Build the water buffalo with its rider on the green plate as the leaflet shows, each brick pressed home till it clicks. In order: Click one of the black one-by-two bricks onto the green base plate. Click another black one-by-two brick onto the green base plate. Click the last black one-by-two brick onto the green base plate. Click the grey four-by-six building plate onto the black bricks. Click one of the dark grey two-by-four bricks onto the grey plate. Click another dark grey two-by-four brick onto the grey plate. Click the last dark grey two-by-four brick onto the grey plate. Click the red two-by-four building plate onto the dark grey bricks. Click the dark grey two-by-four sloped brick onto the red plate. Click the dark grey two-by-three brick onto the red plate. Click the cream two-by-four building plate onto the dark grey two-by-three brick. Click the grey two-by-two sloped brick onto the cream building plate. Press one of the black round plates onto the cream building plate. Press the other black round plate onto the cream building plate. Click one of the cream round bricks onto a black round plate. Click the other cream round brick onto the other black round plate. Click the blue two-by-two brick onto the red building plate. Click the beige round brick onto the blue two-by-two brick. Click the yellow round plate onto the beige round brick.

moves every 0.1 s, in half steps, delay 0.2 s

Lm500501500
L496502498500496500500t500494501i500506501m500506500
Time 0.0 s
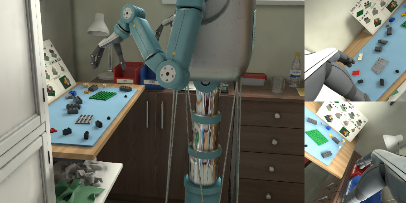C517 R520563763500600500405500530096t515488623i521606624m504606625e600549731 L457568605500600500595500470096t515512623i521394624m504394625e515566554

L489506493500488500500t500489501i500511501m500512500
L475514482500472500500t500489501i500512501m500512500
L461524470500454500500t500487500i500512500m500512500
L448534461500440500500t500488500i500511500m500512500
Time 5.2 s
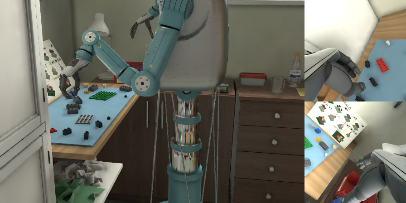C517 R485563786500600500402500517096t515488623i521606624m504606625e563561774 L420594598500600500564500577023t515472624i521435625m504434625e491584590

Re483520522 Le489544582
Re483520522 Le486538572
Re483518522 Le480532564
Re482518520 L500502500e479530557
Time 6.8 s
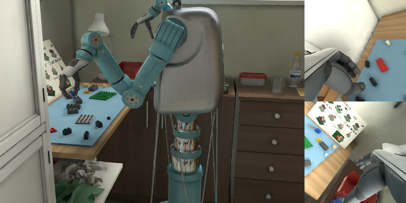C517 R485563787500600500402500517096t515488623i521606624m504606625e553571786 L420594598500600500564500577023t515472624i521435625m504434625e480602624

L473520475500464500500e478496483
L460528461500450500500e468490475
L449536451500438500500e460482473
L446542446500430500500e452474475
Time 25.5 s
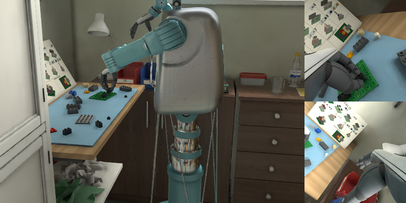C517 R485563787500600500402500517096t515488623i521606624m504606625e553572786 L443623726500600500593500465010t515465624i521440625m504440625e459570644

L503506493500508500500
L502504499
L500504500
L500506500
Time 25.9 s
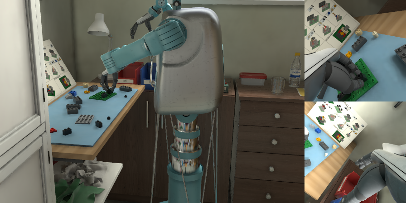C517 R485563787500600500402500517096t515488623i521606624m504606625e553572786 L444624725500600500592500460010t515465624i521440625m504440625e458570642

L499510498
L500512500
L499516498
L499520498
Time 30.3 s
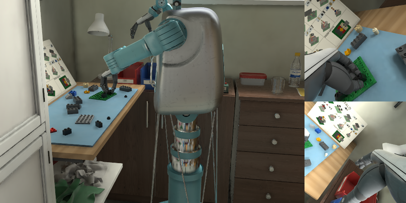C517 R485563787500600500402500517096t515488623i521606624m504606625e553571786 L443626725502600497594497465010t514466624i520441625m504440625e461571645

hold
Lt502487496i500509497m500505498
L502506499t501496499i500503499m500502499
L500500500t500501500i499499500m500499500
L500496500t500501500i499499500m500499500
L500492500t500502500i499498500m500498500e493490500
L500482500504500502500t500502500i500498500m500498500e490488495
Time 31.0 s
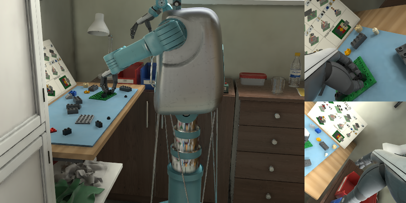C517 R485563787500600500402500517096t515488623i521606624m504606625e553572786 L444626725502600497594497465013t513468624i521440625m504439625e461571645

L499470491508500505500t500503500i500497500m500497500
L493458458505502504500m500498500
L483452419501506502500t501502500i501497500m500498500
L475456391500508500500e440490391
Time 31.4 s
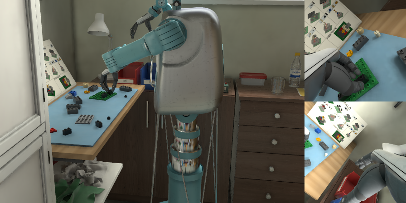C517 R485563787500600500402500517096t515488623i521606624m504606625e553571786 L444621724500600500594500465018t513470624i520437625m504436625e456569640

L473466376500508500500m500499500e445488376
L474474369499508498500t501501500e458490366
L472482367499508498500m500499500e471490361
L471488365499508498500e488486357
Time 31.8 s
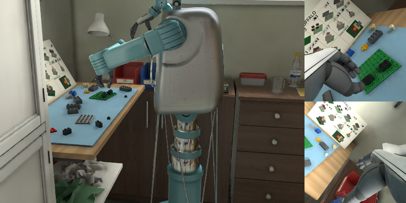C517 R485563787500600500402500517096t515488623i521606624m504606625e553572786 L438612701499600501592501460021t514471624i521435625m504435625e445567615

L471492365497510499500e502482354
L473494364497510499500e516478354
L473498364499508498500e531476355
L472500367499508498500e546472357
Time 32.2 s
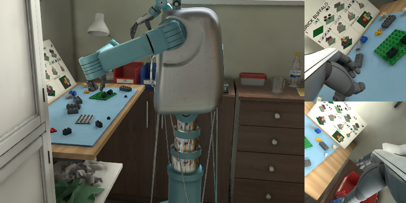C517 R485563787500600500402500517096t515488623i521606624m504606625e553572786 L432610673499600500589501454022t515472624i521435625m504434625e445564584

L472502367499508498500e563468365
L472504367499508498500e575462374
L472506367499508498500
L472510367500510500500
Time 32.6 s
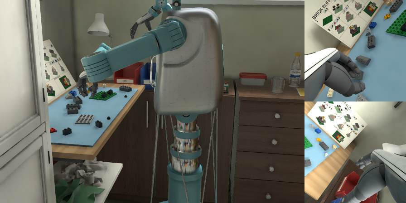C517 R485563787500600500402500517096t515488623i521606624m504606625e553571786 L427610645500600500586501449023t515472624i521435625m504434625e457557555

L472514367500510500500
L472516367500508500500
L473520371499508498500
L475526382500508500500
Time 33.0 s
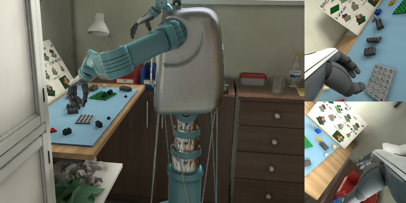C517 R485563787500600500402500517096t515488623i521606624m504606625e553572786 L421612617500600500582501443023t515472624i521435625m504434625e476549537

L479528396498506501500
L486526427498504501500
L491524459
L496518482
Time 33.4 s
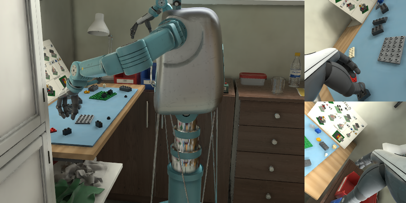C517 R485563787500600500402500517096t515488623i521606624m504606625e553572786 L416617593499600500579501439023t515472624i521435625m504434625e486546532

L499510494
L500504500
hold
hold
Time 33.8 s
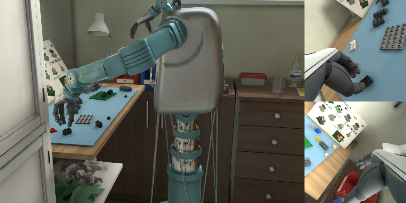C517 R485563787500600500402500517096t515488623i521606624m504606625e553571786 L415620589500600500579500439023t515472624i521435625m504434625e486546532

L501518502499502498500
L502532503t500498500i500502500m500502500
L501532502t500496500i500504500m500505500
L500522500i500504500
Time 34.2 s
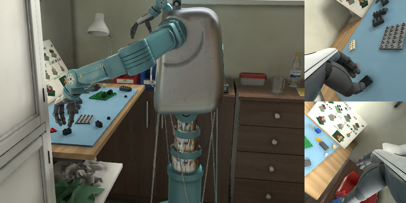C517 R485563787500600500402500517096t515488623i521606624m504606625e553571786 L415623590500600500579500438023t515472624i521435625m504434625e485547532

L500512500t500496500i500505500m500505500
Lt500497500i500505500m500505500
L502502499t500499500i500505500m500505500
L502502499t501497499i500502499m500500499
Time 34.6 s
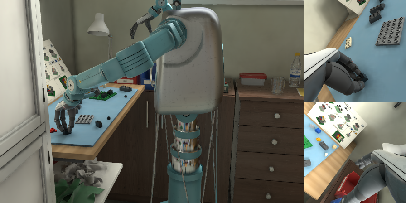C517 R485563787500600500402500517096t515488623i521606624m504606625e553571786 L415627590500600500578500438014t515468624i521439625m504439625e484548533

Lt501489497i500505498m501501499
Lt502482494i499509496m501503498
Lt502482494i499510496m500505498
Li499511496m500506498
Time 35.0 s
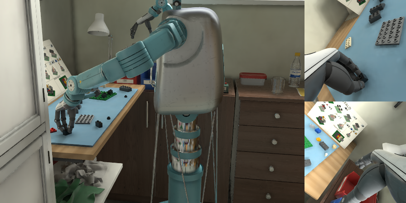C517 R485563787500600500402500517096t515488623i521606624m504606625e553571786 L415627590500600500578500438012t515467624i521441625m504440625e484548533

L500494500
L500480500
L500464523
L504450563500496500500
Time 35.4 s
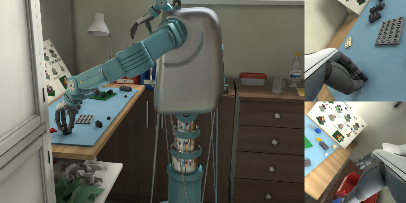C517 R485563787500600500402500517096t515488623i521606624m504606625e553571786 L415626590500600500578499438010t515466624i521441625m504441625e485548533

L508450601500494500500e459506521
L510458620500492500500e440512532
L509470630500492500500
L510478635500492500500
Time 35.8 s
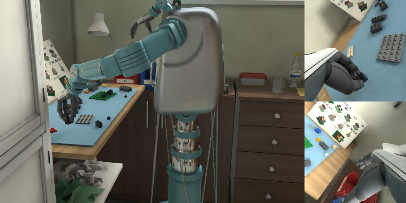C517 R485563787500600500402500517096t515488623i521606624m504606625e553571786 L417617605500600500580499440010t515466624i521441625m504441625e477549536

L512484638500492500500
L512490638501490502500e413536595
L512494638501490502500e417532609
L511498636500492500500e426530620
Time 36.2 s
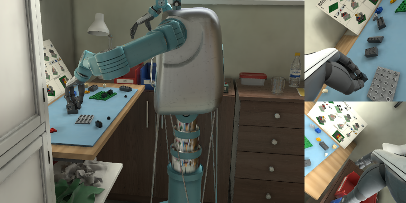C517 R485563787500600500402500517096t515488623i521606624m504606625e553571786 L419612633500600499584499445010t515466624i521441625m504441625e459556553

L511500636500492500500e438530629
L512502638501492502500e451528635
L513506637501492502500e465524639
L513510637500492500500e481520641
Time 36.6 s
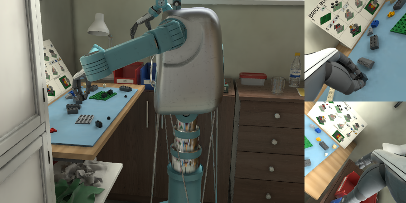C517 R485563787500600500402500517096t515488623i521606624m504606625e553571786 L421612662500600499587499451010t515466624i521441625m504441625e446562580

L512514635500490500500e495516641
L512518635503490501500e508514640
L511524629501492502500e520512633
L510528616501494502500e531510619
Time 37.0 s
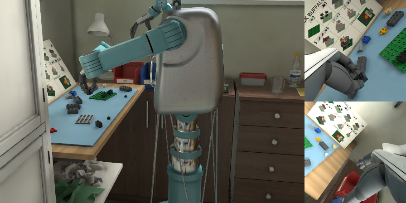C517 R485563787500600500402500517096t515488623i521606624m504606625e553571786 L424614691501600499590499457010t515466624i521441625m504441625e444566610

L509530591501496502500e533508592
L507528557503498501500
L502522527
L498514508
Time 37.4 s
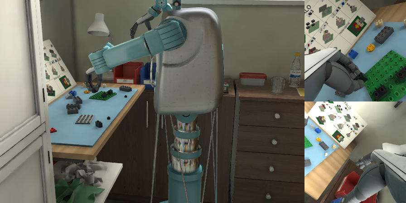C517 R485563787500600500402500517096t515488623i521606624m504606625e553571786 L426620713501600499592499461010t515466624i521441625m504441625e450568630

L499508503
hold
L500502500
hold
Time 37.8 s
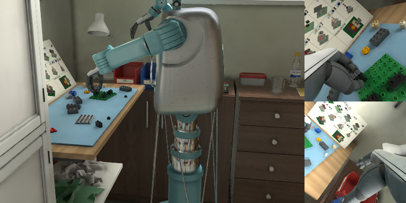C517 R485563787500600500402500517096t515488623i521606624m504606625e553572786 L426622715500600500592500462010t515466624i521441625m504441625e451569632

hold
hold
L500506500498500501500
L501510497499500503500
L502510499
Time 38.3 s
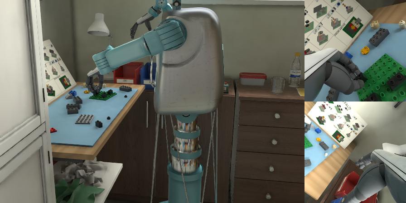C517 R485563787500600500402500517096t515488623i521606624m504606625e553572786 L426623715500600500592500461010t515466624i521441625m504441625e451569632

L500508500
L500508500
L502510499
L501514497
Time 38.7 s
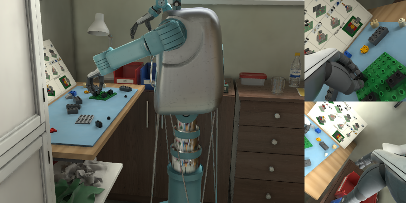C517 R485563787500600500402500517096t515488623i521606624m504606625e553572786 L426624715499600500592501461010t515466624i521441625m504441625e452570631

L501518497
hold
hold
Lt501484495m500506497
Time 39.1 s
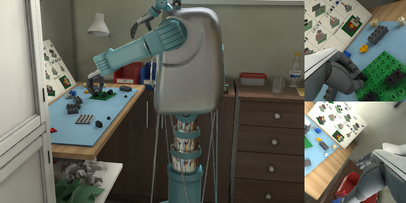C517 R486563787500600500402500517096t515488623i521606624m504606625e553572786 L426625715499600500592501461010t515466624i521441625m504441625e452570631

hold
Lt501488496i500508497m500505498
L499506498t500496499i500503499m500502500
L499500498t500501500i500499500m500499500
L500498500t500501500i500499500m500499500
L500494500t500501500i500498500m500498500
L500480500t500502500i500498500m500497500
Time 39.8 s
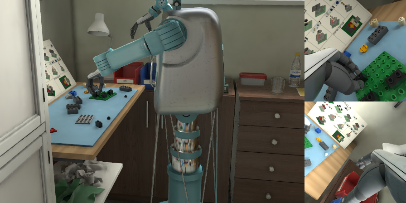C517 R485563787500600500402500517096t515488623i521606624m504606625e553572786 L426625715499600500592501461013t515468624i521440625m504440625e452570631

L500464500499500498500i500498500
L500434500i500498500e486466499
L498412501t500502500i500497500m500497500e481452500
L498422501e481450500
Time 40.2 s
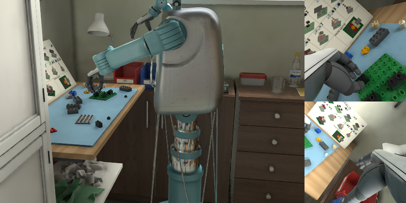C517 R485563787500600500402500517096t515488623i521606624m504606625e553572786 L426620715500600500592500461017t515470624i521437625m504437625e450567631

L500450500i500498500e486456499
L499474498t500501500e491470501
L500488500
L500496500
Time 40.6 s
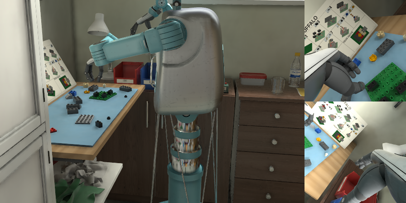C517 R485563787500600500402500517096t515488623i521606624m504606625e553571786 L426606715500600500592500461021t515471624i521435625m504434625e447558631

L500498500
hold
hold
B500497496
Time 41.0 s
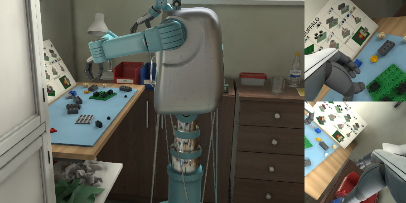C517 R485563787500600500402500517096t515488623i521606624m504606625e553572786 L426605715500600500592500461022t515471624i521435625m504434625e447557631

B500486486
B501470471
B501456457
B501447448
B501443445
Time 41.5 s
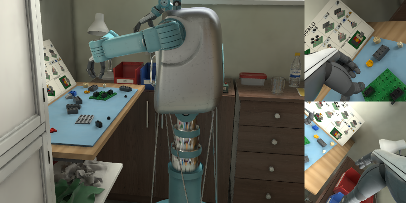C517 R494563797500600500403500523096t515488623i521606624m504606625e565571796 L431605729500600500590500456022t515471624i521435625m504434625e447557650

B501445447
B501452453
B501463463
B501478477
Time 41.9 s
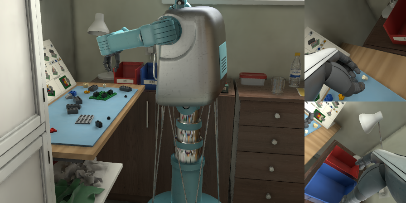C517 R522564827500600500408500539096t515488623i521606624m504606625e591572813 L449605770500600499581500442022t515471624i521435625m504434625e451557688

hold
hold
hold
hold
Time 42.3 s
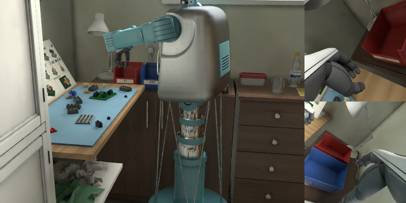C517 R533564836500600500410500544096t515488623i521606624m504606625e597572817 L457605783500600499578500437022t515471624i521435625m504434625e453557697

hold
hold
hold
L485500507500504500500
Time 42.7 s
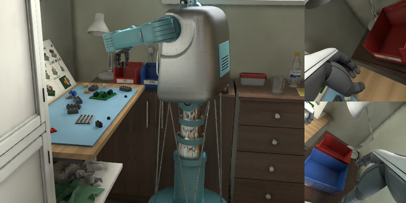C517 R533563835500600500410500544096t515488623i521606624m504606625e597572816 L456605782500600499578500438022t515471624i521435625m504434625e453557697

L469498510502508499500
L440498494502512499500
L418500470500512500500
L415500434500504500500
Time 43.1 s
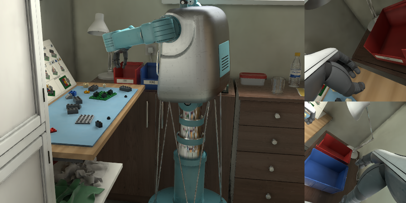C517 R533563836500600500410500544096t515488623i521606624m504606625e597572817 L452605784500600500576500435022t515471624i521435625m504434625e451557694

L425500405500494500500e447500406
L439502385500488500500e450500392
L451502378500484500500e460502389
L461502374500480500500e472504388
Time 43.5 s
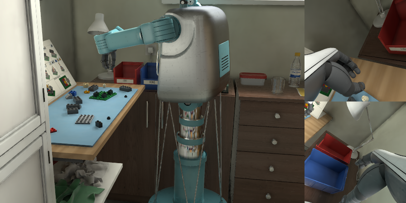C517 R533563835500600500410500544096t515488623i521606624m504606625e597572817 L435605768500600500575500434022t515471624i521434625m504434625e441557676

L467504373499476498500e482502389
L473504371499474498500e490500391
L476504369497474499500e497496392
L481504369497474499500
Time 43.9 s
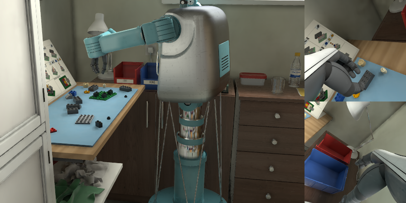C517 R533563835500600500410500544096t515488623i521606624m504606625e597572816 L427605742500600501584501446022t515471624i521434625m504434625e436558652

L485504368499472498500
L488506369500470500500
L491506370498470501500
L495506369497470499500e539482394
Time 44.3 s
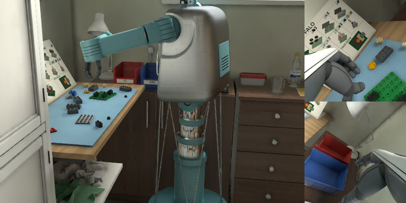C517 R533563835500600500410500544096t515488623i521606624m504606625e597572817 L423606714500600501593500463022t515471624i521434625m504434625e439557628

L497508368499470498500e548476398
L500508369499468498500e556472400
L502510370499468498500
L505510370497468499500
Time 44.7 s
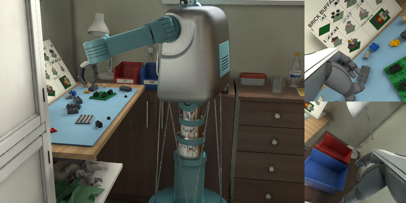C517 R533563835500600500410500544096t515488623i521606624m504606625e597572817 L422607687500600501599500484022t515471624i521434625m504434625e449553606

L510512370497468499500
L513512372500466500500
L518514372500464500500
L523516373500464500500
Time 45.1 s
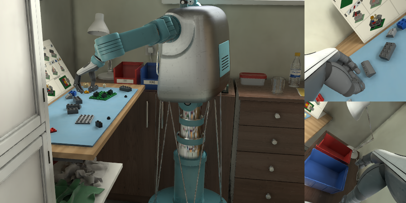C517 R533563835500600500410500544096t515488623i521606624m504606625e597572816 L423609659500600500600500508022t515471624i521434625m504434625e466545588

L529518375500464500500
L538520378499462498500e581456467
L547524385497462499500
L553526402498464501500
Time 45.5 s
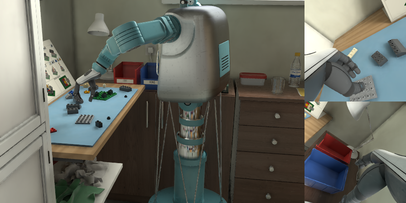C517 R533563835500600500410500544096t515488623i521606624m504606625e597571816 L428613632500600501594500534022t515471624i521434625m504434625e483534579

L556528419500468500500
L545524447500476500500
L532516471499486498500
L519510489499492498500
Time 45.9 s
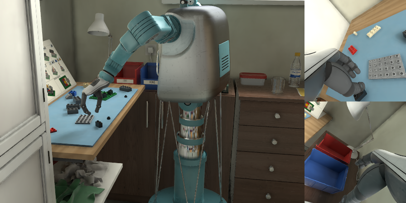C517 R533563835500600500410500544096t515488623i521606624m504606625e597571816 L439618613500600501583500556022t515471624i521434625m504434625e494528577

L509504495
L503502498
hold
hold
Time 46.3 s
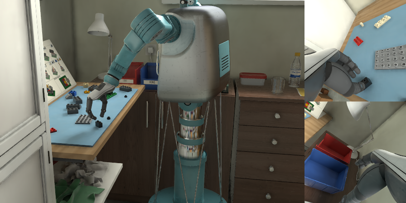C517 R533563835500600500410500544096t515488623i521606624m504606625e597571816 L443620610500600500580500560022t515471624i521434625m504434625e494527576

L503518501
L504534500t501498500i500502500m500502500
L503534498498500501500t501496500i500504500m500505500
L502522499i500504500
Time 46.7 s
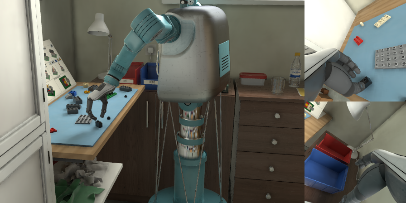C517 R533563835500600500410500544096t515488623i521606624m504606625e597571816 L443623610500600500580500560022t515471624i521434625m504434625e492529577

L500512500500498500500i500505500m500505500
Lt500497500i500505500m500505500
Lt500502500i500505500m500502500
Lt500497499i500502499
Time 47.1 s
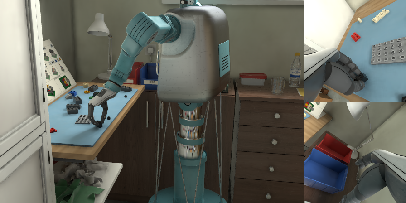C517 R533563835500600500410500544096t515488623i521606624m504606625e597571816 L443627610500600500580500561014t515468624i521439625m504439625e490531577

Lt501490497i499505498m501502499
Lt502482495i499508497m501504498
Lt502483494i499509496
L500490500t501483495i500511496m500506498
